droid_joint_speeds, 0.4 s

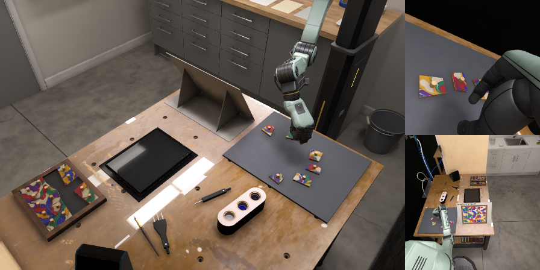R joints -109 35 76 28 -87 -46, -238 583 108, 1 -1 -100, -94 34 -1, 17, tips 19 31 149, 20 82 150, 8 53 90, -13 49 80. Torso joints 705. Base. Camera -658 1516 1027, 52 -50 -69, -69 -72 0

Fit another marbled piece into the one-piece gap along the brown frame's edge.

[-0.29, 0.40, -0.91, 0.00, 0.50, -0.14, 0.85, 0.000, 0.000, 0.000, 0.000, 0.000, 0.000, 0.000, 0.000, 0.000, 0.000, 0.000, 0.000, 0.000, 0.000, 0.000, 0.000]
